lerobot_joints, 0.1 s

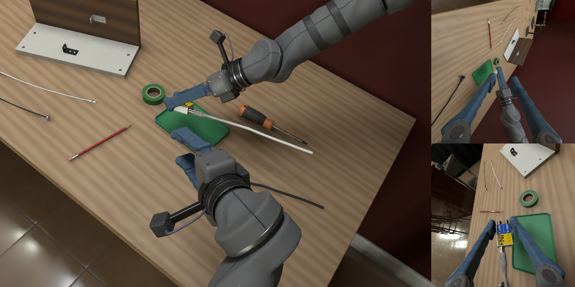R joints 104 12 -140 81 27 -14 -38, 735 -3 110, 62 45 -64, 19 -88 -43, 34. L joints 43 54 -41 134 60 -77 -28, 564 162 259, 78 -38 -50, 45 -22 87, 34. Camera 334 443 796, 30 -50 -81, -76 -64 11
{"right_j1.pos": 104.0, "right_j2.pos": 12.1, "right_j3.pos": -140.3, "right_j4.pos": 80.6, "right_j5.pos": 26.6, "right_j6.pos": -13.8, "right_j7.pos": -37.5, "right_grip.pos": 27, "left_j1.pos": 42.9, "left_j2.pos": 54.1, "left_j3.pos": -41.1, "left_j4.pos": 134.1, "left_j5.pos": 60.0, "left_j6.pos": -77.2, "left_j7.pos": -27.6, "left_grip.pos": 28}

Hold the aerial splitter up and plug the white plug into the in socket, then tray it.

{"right_j1.pos": 101.6, "right_j2.pos": 13.0, "right_j3.pos": -139.2, "right_j4.pos": 84.1, "right_j5.pos": 25.0, "right_j6.pos": -25.9, "right_j7.pos": -41.9, "right_grip.pos": 0, "left_j1.pos": 43.0, "left_j2.pos": 54.1, "left_j3.pos": -41.1, "left_j4.pos": 134.2, "left_j5.pos": 60.1, "left_j6.pos": -77.2, "left_j7.pos": -27.6, "left_grip.pos": 28}
